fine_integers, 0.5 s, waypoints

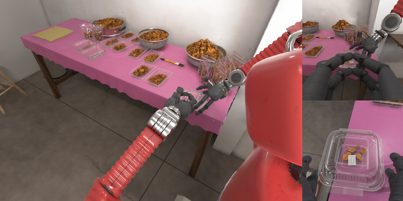R 356 -470 783, 61 13 -78, 21 -98 0, 126, tips 18 -88 139, 18 82 142, -18 80 143, -18 -80 143. L 364 -294 930, 4 -95 -31, -100 -4 0, 0, tips 18 7 146, 18 -6 146, -18 -7 146, -18 6 145. Camera 209 220 1414, 39 -61 -69, -84 -54 0
35648,-46968,78340,-28864,-3071,-10104,12610,1805,-8803,13858,1842,8243,14176,-1842,7980,14311,-1842,-8008,14306,36432,-29422,93009,14733,-14111,10631,0,1842,705,14574,1842,-586,14579,-1842,-687,14575,-1842,622,14533

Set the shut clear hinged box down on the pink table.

39488,-45958,78794,-28944,-2551,-10322,12610,1805,-8957,13653,1842,8869,13721,-1842,8823,13747,-1842,-8822,13756,37029,-23880,95552,14741,-14152,10626,0,1842,432,14485,1842,-248,14427,-1842,-311,14428,-1842,357,14423
